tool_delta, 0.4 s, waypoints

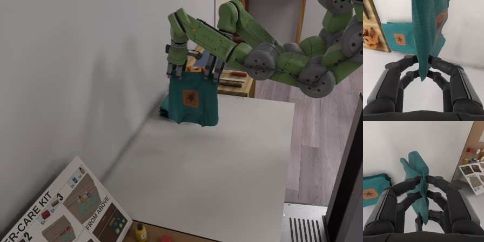R 85 608 1156, -31 90 -29, -25 -38 -89, 4, tips 18 -10 144, 18 10 144, -18 11 144, -18 -7 143. L -50 606 1199, -11 94 33, -32 28 -91, 3, tips 18 10 143, 18 -9 144, -18 -10 144, -18 10 143. Base. Camera 916, -3 57 82, 100 5 0

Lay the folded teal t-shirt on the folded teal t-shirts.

R509526508498502493496t500528483i500460470m500460471r500537473 L507535488499498494497t500473483i500539471m500540471r500461472 B506503468
